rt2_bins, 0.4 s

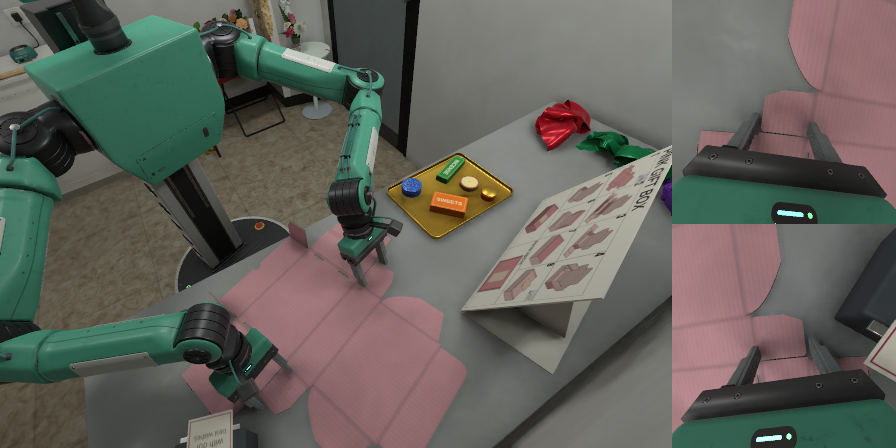R 685 -252 18, 33 7 -94, 1 -100 -7, 71. L 692 76 17, 33 -7 -94, -3 -100 7, 71. Base. Camera 933 -253 695, -46 44 -77, 77 63 -9

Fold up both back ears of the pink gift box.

0 128 131 128 128 128 128 92 128 125 128 128 128 128 92 128 128 128
